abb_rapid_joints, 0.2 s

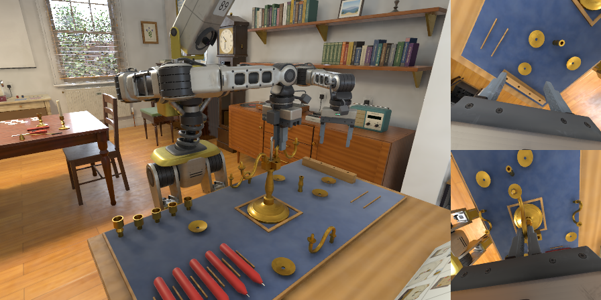R joints 97 -3 -90 76 -82 89 -14, 419 102 1053, -1 5 -100, 100 4 0, 9. L joints 94 71 -94 101 -89 90 -33, 425 376 1013, 0 0 -100, -88 -48 0, 77. Torso joints 464. Base. Camera 941 -453 1316, -78 52 -35, 56 83 -1
T_ROB_R: MoveAbsJ [97.2,-3.1,-90.4,75.5,-82.0,88.5,-13.5], vmax, fine, tool0;
T_ROB_R: g_MoveTo 8.7;
T_ROB_L: MoveAbsJ [94.0,71.4,-94.1,100.5,-88.9,89.5,-32.5], vmax, fine, tool0;
T_ROB_L: g_MoveTo 77.4;
Set_torso [463.9];
Set_base [0.0,0.0,0.0];

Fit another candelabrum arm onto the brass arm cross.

T_ROB_R: MoveAbsJ [96.6,-3.2,-90.8,75.4,-82.5,88.0,-13.6], vmax, fine, tool0;
T_ROB_R: g_MoveTo 0.0;
